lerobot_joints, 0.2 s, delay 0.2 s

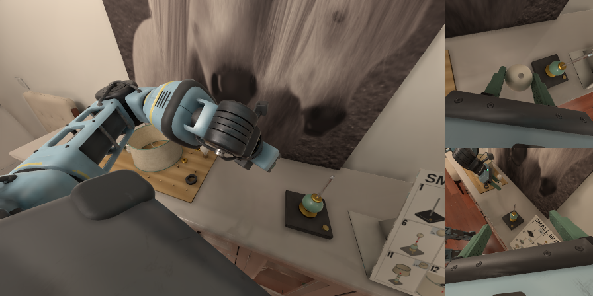R joints 98 59 -18 107 -63 94 -27, 407 -277 466, 36 75 -56, 93 -22 31, 110. L joints 113 44 -83 136 -121 88 79, 454 128 212, 63 -13 -76, -20 -98 0, 47. Torso joints 460. Base. Head 35 41. Camera 149 49 506, 62 44 -65, 58 -82 0
{"right_j1.pos": 98.4, "right_j2.pos": 59.3, "right_j3.pos": -18.4, "right_j4.pos": 107.0, "right_j5.pos": -63.3, "right_j6.pos": 94.5, "right_j7.pos": -26.7, "right_grip.pos": 100, "left_j1.pos": 113.4, "left_j2.pos": 44.1, "left_j3.pos": -82.6, "left_j4.pos": 135.7, "left_j5.pos": -120.8, "left_j6.pos": 87.8, "left_j7.pos": 79.2, "left_grip.pos": 43, "t1.pos": 460.3, "forward.pos": 0.0, "left.pos": 0.0, "turn_left.pos": 0.0, "pan.pos": 35.4, "tilt.pos": 40.8}

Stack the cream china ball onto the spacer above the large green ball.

{"right_j1.pos": 98.4, "right_j2.pos": 59.3, "right_j3.pos": -18.4, "right_j4.pos": 107.0, "right_j5.pos": -63.3, "right_j6.pos": 94.4, "right_j7.pos": -26.7, "right_grip.pos": 100, "left_j1.pos": 115.1, "left_j2.pos": 30.7, "left_j3.pos": -81.2, "left_j4.pos": 127.3, "left_j5.pos": -117.8, "left_j6.pos": 83.3, "left_j7.pos": 71.8, "left_grip.pos": 34, "t1.pos": 460.6, "forward.pos": 0.0, "left.pos": 0.0, "turn_left.pos": 0.0, "pan.pos": 35.4, "tilt.pos": 40.7}
